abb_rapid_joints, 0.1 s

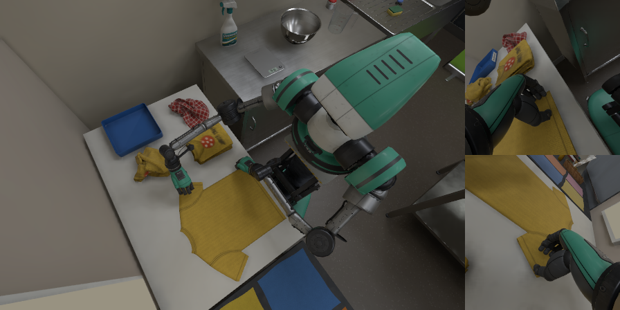R joints 56 30 -40 52 84 -85 -84, 567 -227 849, 1 -1 -100, 0 100 -1, 32, tips 15 24 124, 21 70 125, 4 70 125, -12 70 122, -28 73 109. L joints 65 19 -95 110 56 -50 5, 269 -141 839, -1 1 -100, -1 100 1, 31, tips 15 -23 124, 21 -70 125, 4 -70 125, -12 -71 122, -28 -72 110. Torso joints 292. Base. Camera 619 154 1916, -28 -34 -90, -83 55 5
T_ROB_R: MoveAbsJ [56.3,30.1,-40.2,52.2,84.1,-84.6,-84.4], vmax, fine, tool0;
T_ROB_R: g_MoveTo 31.5;
T_ROB_R: Set_thumb [15.0,23.5,124.2];
T_ROB_R: Set_index [20.9,70.2,125.2];
T_ROB_R: Set_middle [4.1,69.9,125.1];
T_ROB_R: Set_ring [-12.4,70.2,121.7];
T_ROB_R: Set_little [-27.6,72.5,109.5];
T_ROB_L: MoveAbsJ [64.6,19.4,-94.8,110.4,56.3,-49.9,4.5], vmax, fine, tool0;
T_ROB_L: g_MoveTo 31.4;
T_ROB_L: Set_thumb [15.2,-23.4,124.2];
T_ROB_L: Set_index [20.9,-69.7,125.4];
T_ROB_L: Set_middle [4.1,-69.9,125.1];
T_ROB_L: Set_ring [-12.4,-70.9,121.7];
T_ROB_L: Set_little [-27.5,-72.5,109.5];
Set_torso [292.1];
Set_base [0.0,0.0,0.0];

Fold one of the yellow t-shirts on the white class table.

T_ROB_R: MoveAbsJ [56.3,29.9,-40.2,51.8,84.0,-84.4,-84.7], vmax, fine, tool0;
T_ROB_R: g_MoveTo 31.9;
T_ROB_R: Set_thumb [15.1,23.2,124.1];
T_ROB_R: Set_index [20.9,70.3,125.2];
T_ROB_R: Set_middle [4.1,69.3,125.4];
T_ROB_R: Set_ring [-12.4,70.0,121.8];
T_ROB_R: Set_little [-27.6,72.4,109.5];
T_ROB_L: MoveAbsJ [64.3,19.3,-95.0,110.0,56.1,-49.6,4.3], vmax, fine, tool0;
T_ROB_L: g_MoveTo 31.5;
T_ROB_L: Set_thumb [15.4,-23.3,124.1];
T_ROB_L: Set_index [20.9,-69.6,125.2];
T_ROB_L: Set_middle [4.1,-69.3,125.3];
T_ROB_L: Set_ring [-12.4,-71.4,121.7];
T_ROB_L: Set_little [-27.5,-72.4,109.5];
Set_base [0.1,0.1,0.0];
